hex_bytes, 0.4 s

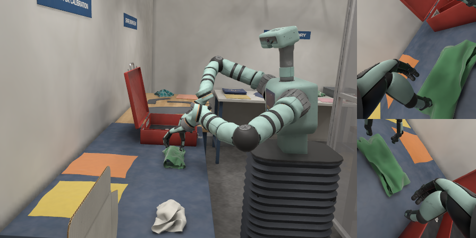R 61 429 1569, 8 100 1, -97 8 -21, 24, tips 13 21 104, 18 58 105, 3 58 105. L -3 447 1366, -9 100 4, 91 9 -40, 52, tips 12 -7 105, 18 -72 105, 4 -72 105. Base. Camera 528, 1 23 97, 100 -4 0

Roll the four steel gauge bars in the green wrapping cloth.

7FC7FF800800800800B2D8008008008008008008008008009A97AF8267357D45C95237FF80F8008008008008007F4800800800800
